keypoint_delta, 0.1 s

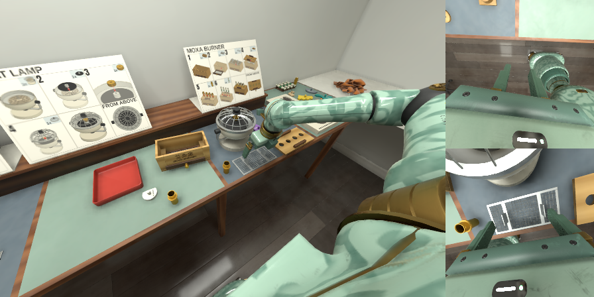R 140 435 432, -14 96 24, 87 1 50, 110. L -462 245 -26, -1 100 -1, 94 2 34, 38. Base. Head -32 45. Camera 505, 0 70 71, 100 0 0

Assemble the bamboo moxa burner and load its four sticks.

R501503503496501495503501502 L500500500 B500500500 E501500
